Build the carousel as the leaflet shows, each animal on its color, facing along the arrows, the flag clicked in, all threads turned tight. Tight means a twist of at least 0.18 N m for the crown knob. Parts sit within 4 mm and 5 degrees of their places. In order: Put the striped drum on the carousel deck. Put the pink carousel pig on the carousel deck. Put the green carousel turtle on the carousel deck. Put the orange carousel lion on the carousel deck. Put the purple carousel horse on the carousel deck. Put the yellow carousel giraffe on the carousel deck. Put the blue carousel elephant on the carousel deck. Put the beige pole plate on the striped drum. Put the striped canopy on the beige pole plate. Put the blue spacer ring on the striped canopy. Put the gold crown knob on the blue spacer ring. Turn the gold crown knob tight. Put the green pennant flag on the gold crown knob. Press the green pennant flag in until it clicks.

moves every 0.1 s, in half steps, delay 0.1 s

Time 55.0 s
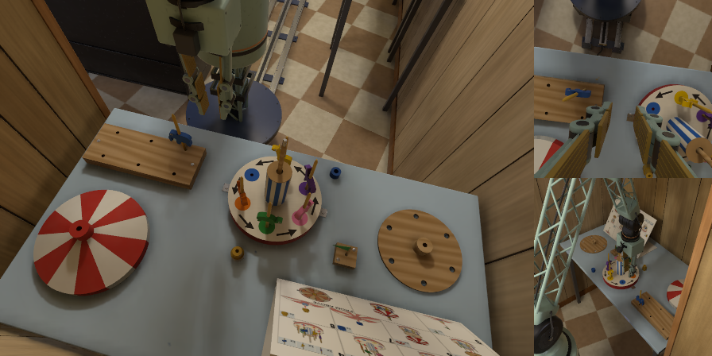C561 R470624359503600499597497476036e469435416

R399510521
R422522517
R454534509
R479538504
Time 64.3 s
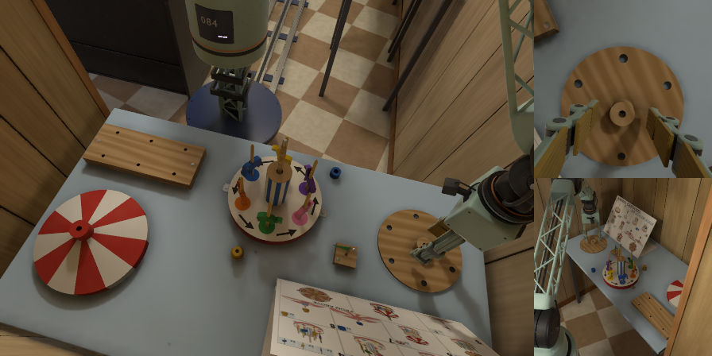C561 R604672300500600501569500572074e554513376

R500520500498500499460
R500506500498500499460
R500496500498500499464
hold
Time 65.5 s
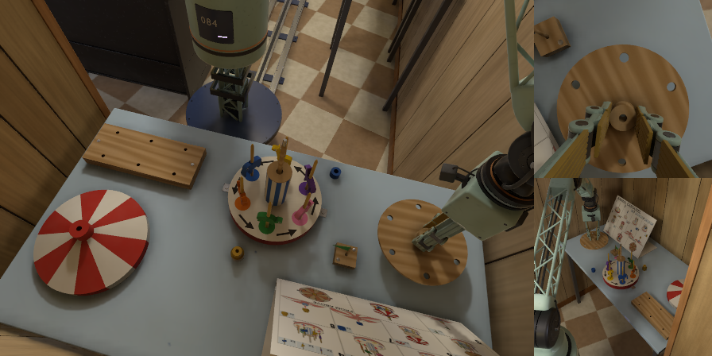C561 R596656302501600498570501571037e547496381

R418410526
R416410528505504504500
R416410528
R418410529505502504500
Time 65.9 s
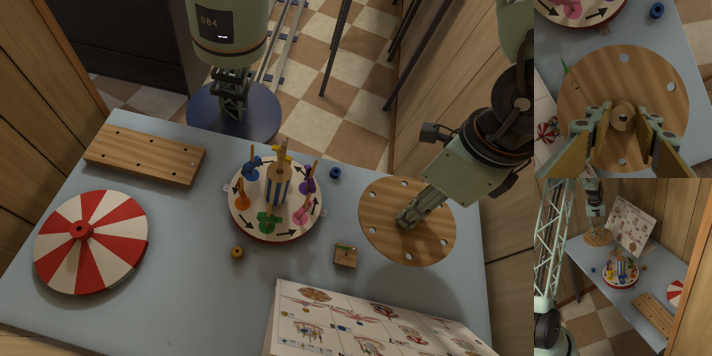C561 R578637308501600498572501569037e533475388

R416410528505504504500
R418410526
R418410526505502504500
R419412528505504504500
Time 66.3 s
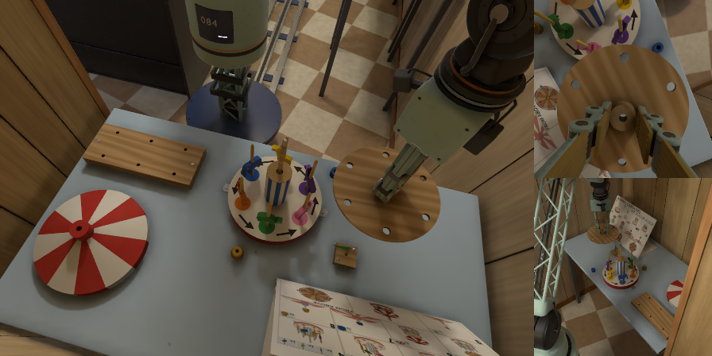C561 R562620314501600498573500568037e523462396

R416412528
R412418530503502502500
R403434532503504502500
R394450533
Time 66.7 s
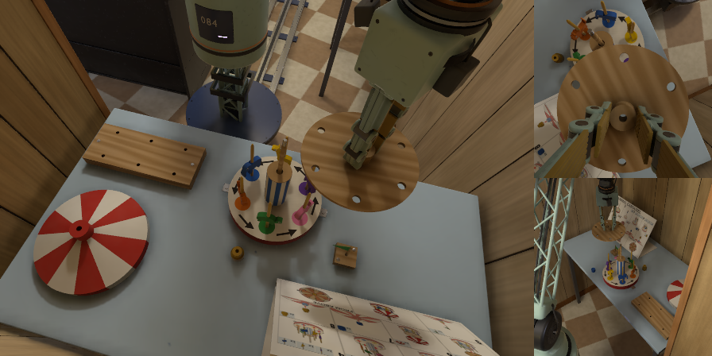C561 R543602320501600498575500566037e509447407

R391470534505502504500
R393488535505502504500
R412512527
R435528520502502504500
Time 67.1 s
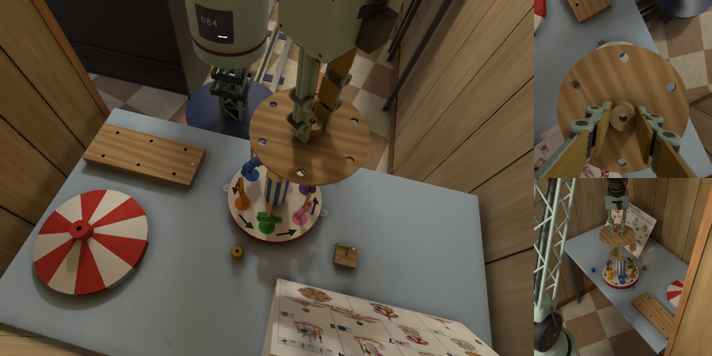C561 R518597328502600499576499565037e493437416

R466538511
R486536504502502504500
R497524500
R500508500
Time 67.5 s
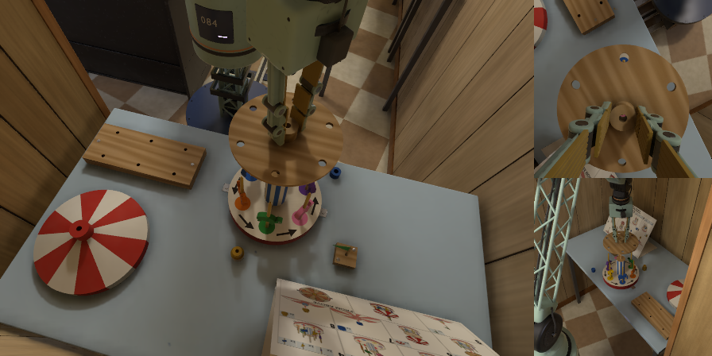C561 R513604330500600500577500564037e492439413

hold
hold
R500512500
R500526500
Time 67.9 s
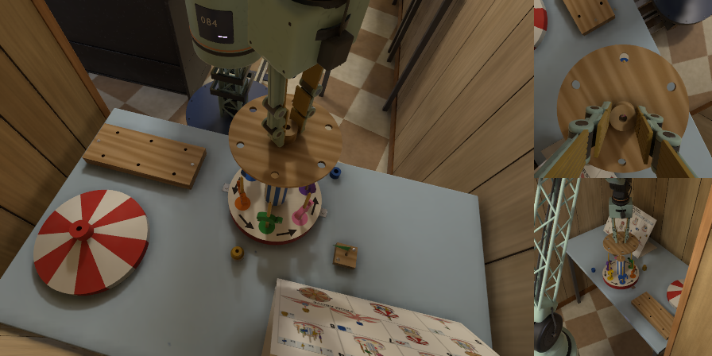C561 R514604330500600500577500564037e493439413

R500534500
R500534500
R500544500
R500556500
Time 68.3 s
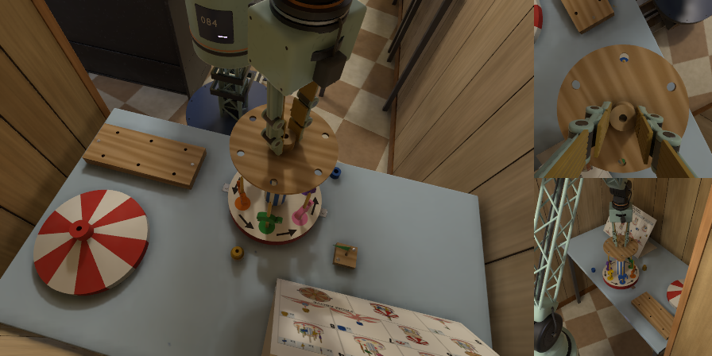C561 R514612330500600500577500564037e494442409

R500566500
R500566500
R500552500
R500534500
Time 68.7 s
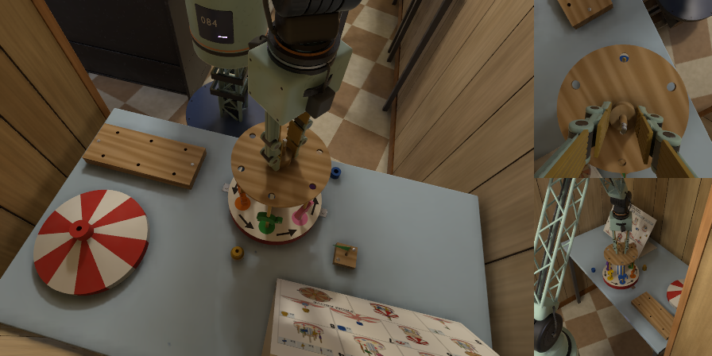C561 R514627330500600501577500564037e496448401

R500516500
hold
hold
hold
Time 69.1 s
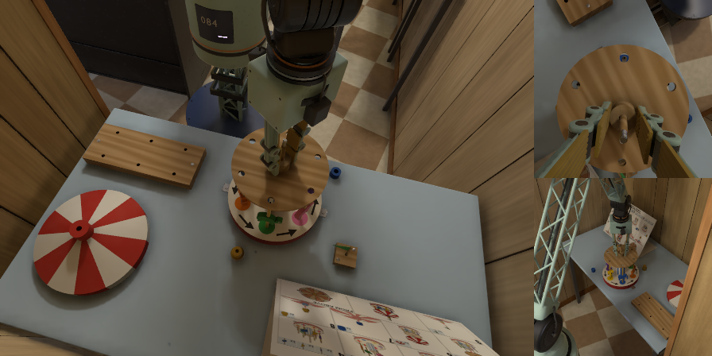C561 R514630330500600500577500564037e496451398

R500508500
R500514500
R500518500
R500516500
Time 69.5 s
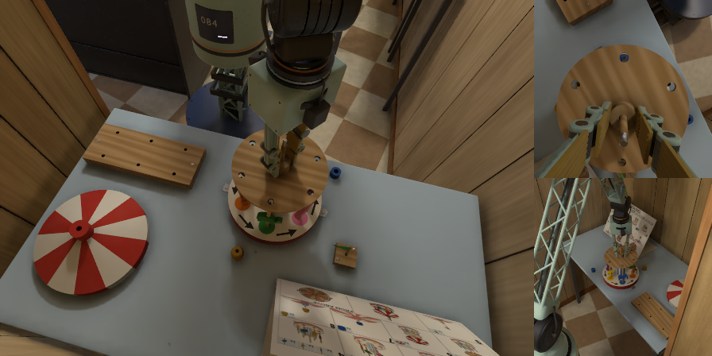C561 R514632330500600500577500564037e497452397

R500516500
R500514500500502500500
R500508500
hold
